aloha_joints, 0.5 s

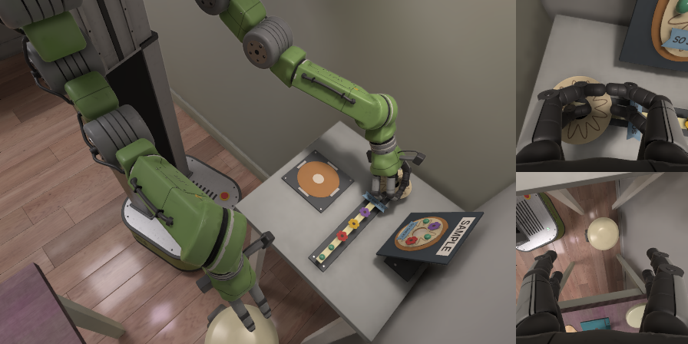R joints 17 -11 65 59 131 139 133, 508 -310 135, 10 5 -99, 93 -37 7, 126, tips 18 -74 147, 18 74 147, -18 74 147, -18 -74 147. L joints -4 14 34 41 21 -63 104, 720 137 42, 58 -10 -81, -12 -99 4, 0, tips 18 11 126, 18 -3 124, -18 -22 131, -18 20 131. Torso joints 749. Base. Camera 596 -430 775, -25 48 -84, 85 53 5
[-0.072, 0.242, 0.598, 0.720, 0.365, -1.095, 1.810, 0.00, 0.018, 0.011, 0.126, 0.018, -0.003, 0.124, -0.018, -0.022, 0.131, -0.018, 0.020, 0.131, 0.299, -0.190, 1.127, 1.037, 2.291, 2.426, 2.318, 1.00, 0.018, -0.074, 0.147, 0.018, 0.074, 0.147, -0.018, 0.074, 0.147, -0.018, -0.074, 0.147, 0.749, 0.000, 0.000, 0.000]

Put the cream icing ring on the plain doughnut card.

[-0.007, 0.253, 0.596, 0.702, 0.566, -1.107, 1.733, 0.12, 0.018, 0.016, 0.131, 0.018, -0.016, 0.131, -0.018, -0.014, 0.131, -0.018, 0.015, 0.131, 0.298, -0.188, 1.126, 1.036, 2.291, 2.425, 2.319, 1.00, 0.018, -0.074, 0.147, 0.018, 0.074, 0.147, -0.018, 0.074, 0.147, -0.018, -0.074, 0.147, 0.749, 0.000, 0.000, 0.000]
